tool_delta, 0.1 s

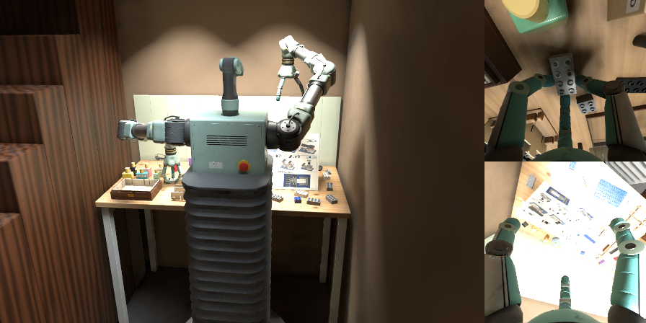R 218 329 1840, 0 100 0, -99 0 13, 142, tips 0 -82 147, 71 41 147, -71 41 147. L -386 787 1879, 0 100 0, -14 0 99, 32, tips 0 25 146, 21 -14 146, -18 -11 145. Base. Camera 810, 0 34 94, 100 1 0

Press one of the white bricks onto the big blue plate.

R500500500500500500500 L500500491500500500484t500495498i496504498m501501500 B500500500
